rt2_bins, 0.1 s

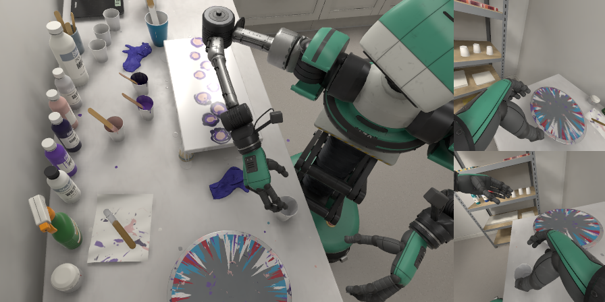R 415 -115 170, -28 67 -69, 93 37 -1, 78, tips 15 0 124, 24 93 125, 7 93 125, -10 40 66, -22 39 60. L 528 80 260, 32 -70 -64, -91 -42 0, 84, tips 15 3 124, 21 -96 126, 4 -96 126, -12 -97 122, -28 -97 106. Camera 803 -99 901, -47 -23 -85, -54 84 7

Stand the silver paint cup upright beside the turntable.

0 129 127 135 128 128 128 47 128 128 128 128 128 128 128 128 128 128 128 128 128 128 128 128 128 128 128 128 128 32 128 128 128 128 128 128 128 128 128 128 128 128 128 128 128
